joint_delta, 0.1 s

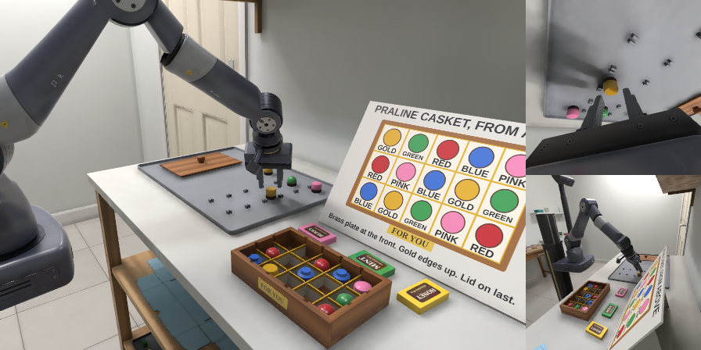R joints 21 53 72 35 46 97, 640 -122 51, 37 30 -88, -64 77 -1, 37. Torso joints 426. Base. Camera 9 -754 393, 65 68 -34, 72 -69 1

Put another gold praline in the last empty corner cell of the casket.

R496514498507488494500 B500500500
